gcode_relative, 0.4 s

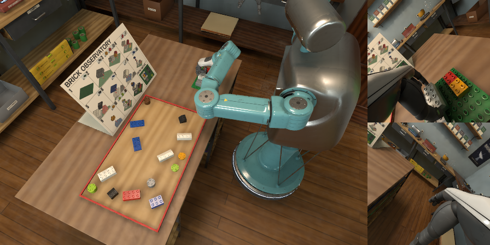R 420 -420 204, 0 0 -100, 98 -20 0, 96, tips 15 -12 123, 21 106 124, 4 106 125. L 519 -19 46, -1 0 -100, -100 3 1, 42, tips 15 -7 124, 13 -83 125, 6 -45 63. Base. Camera 309 808 888, 20 -51 -83, -93 -37 1

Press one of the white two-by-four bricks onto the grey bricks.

T2 G91 G1 X0.3 Y-0.1 Z10.0 A0.0 B0.0 C0.0 S49.9
T2 M100 (thumb) 0.1 6.2 0.0
T2 M100 (index) 0.4 -7.9 0.0
T2 M100 (middle) 0.0 1.6 5.5
